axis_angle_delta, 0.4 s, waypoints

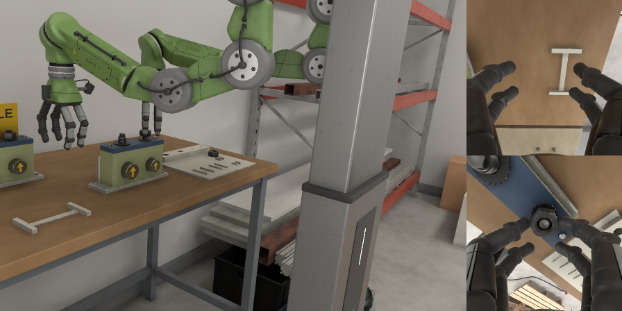R 500 43 152, 0 0 -100, 75 -66 0, 33, tips 19 -24 147, 18 24 147, -18 22 146, -18 -22 146. L 487 352 164, -1 0 -100, -100 -1 1, 70, tips 18 43 146, 18 -43 146, -18 -43 146, -18 43 147. Base. Camera -428 957 426, 54 -80 -25, -81 -58 9

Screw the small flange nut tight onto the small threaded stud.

right position: -0.6 1.2 -0.1; rotation: 0.00 0.00 -1.00 43.4; gripper: 1.3; thumb: 0.0 2.7 -1.3; index: 0.0 -3.9 -2.0; middle: 0.0 -3.5 -1.6; ring: 0.0 3.4 -1.6
left position: 0.0 0.0 0.0; gripper: 7.0; thumb: 0.0 0.0 0.0; middle: 0.0 0.0 0.0; ring: 0.0 0.1 0.0
base: 0.0 0.0 0.0
